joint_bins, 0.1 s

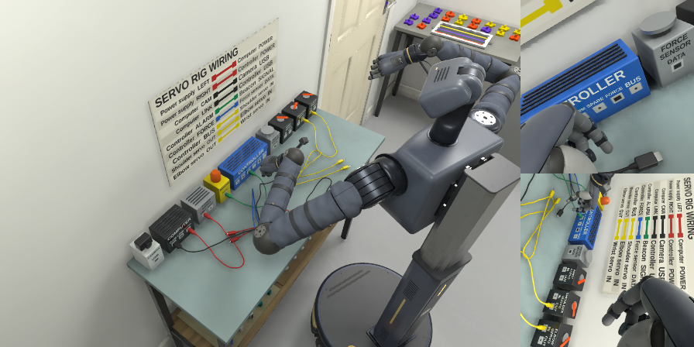R joints 95 73 -73 122 97 -54 -49, 508 -220 342, 67 -4 -74, 6 100 0, 17, tips 15 25 124, 15 69 125, 6 43 74, -10 40 66, -22 39 60. L joints 24 52 -40 124 22 -82 78, 493 244 58, 8 -17 -98, -91 -41 -1, 15, tips 15 -26 124, 15 -67 126, 7 -43 74, -10 -40 66, -21 -39 59. Torso joints 705. Base. Camera -368 835 1172, 58 -36 -73, -52 -86 0

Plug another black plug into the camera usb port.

128 128 128 128 128 128 128 44 128 128 128 128 128 128 128 128 128 128 128 128 128 128 128 128 121 123 124 119 130 128 39 128 128 128 128 128 128 128 128 128 128 128 128 128 128 128 128 128 128 128
